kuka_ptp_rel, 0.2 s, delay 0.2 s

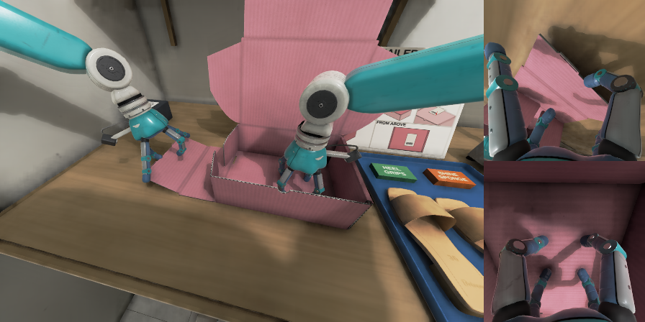R joints 70 21 -89 77 75 -68 -62, 440 -60 15, 0 0 -100, -70 72 0, 67, tips 0 -40 123, 40 0 123, 0 40 123, -40 0 123. L joints 68 60 -97 91 107 -43 -60, 447 268 45, -1 -36 -93, 3 93 -36, 58, tips 0 44 114, 95 0 109, 0 -28 111, -94 0 111. Torso joints 481. Base. Head 12 41. Camera 156 19 322, 74 15 -66, 20 -98 0

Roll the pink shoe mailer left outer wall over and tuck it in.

R: PTP_REL {A1 0.26, A2 -0.13, A3 0.03, A4 0.24, A5 -0.03, A6 -0.32, A7 0.41}
R: GRIP(66.3)
L: PTP_REL {A1 4.88, A2 -0.77, A3 -2.15, A4 3.62, A5 -2.10, A6 0.11, A7 7.12}
L: GRIP(30.8)
L: SET_thumb({thumb_x 0.0, thumb_y -5.2, thumb_z -1.7})
SET_torso({t1 -1.4})
